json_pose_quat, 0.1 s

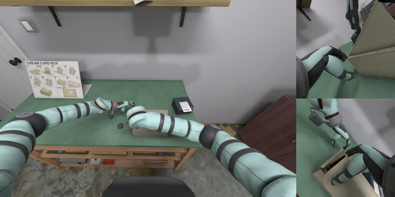R 435 76 969, 7 1 -100, 98 17 7, 81, tips 12 -10 103, 18 88 104, 3 88 105. L 544 125 905, 6 -41 -91, -61 71 -36, 49, tips 12 -9 105, 18 -69 106, 4 -70 105. Base. Head 1 44. Camera 91 3 1488, 70 1 -72, 1 -100 0
{"right": {"position": [0.435, 0.076, 0.969], "rotation": [0.022, 0.644, 0.764, 0.025], "gripper": 0.081, "thumb": [0.012, -0.010, 0.103], "index": [0.018, 0.088, 0.104], "middle": [0.003, 0.088, 0.105]}, "left": {"position": [0.544, 0.125, 0.905], "rotation": [0.040, 0.321, -0.923, 0.209], "gripper": 0.049, "thumb": [0.012, -0.009, 0.105], "index": [0.018, -0.069, 0.106], "middle": [0.004, -0.070, 0.105]}, "base": [0.000, 0.000, 0.000], "head": [0.012, 0.765]}

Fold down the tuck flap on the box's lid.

{"right": {"rotation": [0.022, 0.643, 0.765, 0.025], "gripper": 0.080, "thumb": [0.012, -0.008, 0.103], "index": [0.017, 0.088, 0.104]}, "left": {"position": [0.542, 0.112, 0.890], "rotation": [0.045, 0.326, -0.920, 0.212], "thumb": [0.013, -0.009, 0.105], "index": [0.017, -0.069, 0.106], "middle": [0.004, -0.070, 0.106]}}
